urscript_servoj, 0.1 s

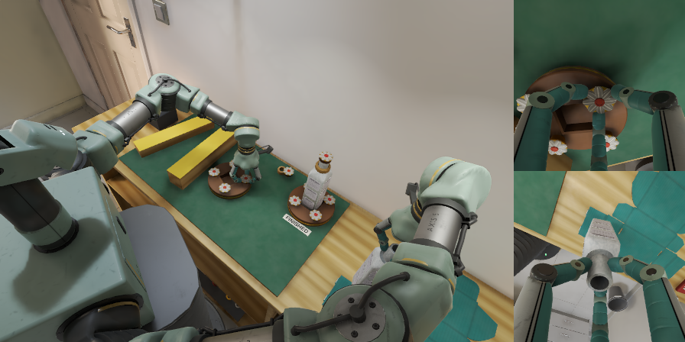R joints 121 29 -121 60 -96 112 -120, 601 -284 317, 0 0 -100, 30 -95 0, 23, tips 0 -19 146, 16 11 146, -17 11 146. L joints 92 41 -108 94 -115 87 -39, 527 244 59, 0 0 -100, 40 -91 0, 34, tips 0 25 145, 21 -12 145, -23 -14 145. Torso joints 330. Base. Camera 179 -366 898, 36 55 -75, 86 -50 4
servoj([2.1174, 0.5129, -2.1122, 1.0503, -1.6774, 1.9512, -2.0963]) # right
rq_move(214) # right
set_thumb([0.000, -0.019, 0.146]) # right
set_index([0.016, 0.011, 0.146]) # right
set_middle([-0.017, 0.011, 0.146]) # right
servoj([1.6117, 0.7197, -1.8849, 1.6331, -2.0011, 1.5163, -0.6892]) # left
rq_move(193) # left
set_thumb([0.000, 0.025, 0.145]) # left
set_index([0.021, -0.012, 0.145]) # left
set_middle([-0.023, -0.014, 0.145]) # left
set_torso([0.330])
set_base([0.000, 0.000, 0.0000])

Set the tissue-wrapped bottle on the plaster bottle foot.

servoj([2.1637, 0.5717, -2.0977, 1.2024, -1.6819, 1.9396, -2.0282]) # right
rq_move(241) # right
set_thumb([0.002, 0.000, 0.136]) # right
set_index([-0.008, -0.004, 0.130]) # right
set_middle([0.007, -0.002, 0.131]) # right
servoj([1.6137, 0.7217, -1.8839, 1.6386, -2.0003, 1.5169, -0.6870]) # left
rq_move(196) # left
set_thumb([0.000, 0.026, 0.145]) # left
set_index([0.021, -0.013, 0.146]) # left
set_middle([-0.023, -0.014, 0.146]) # left
set_base([0.000, 0.000, -0.0004])
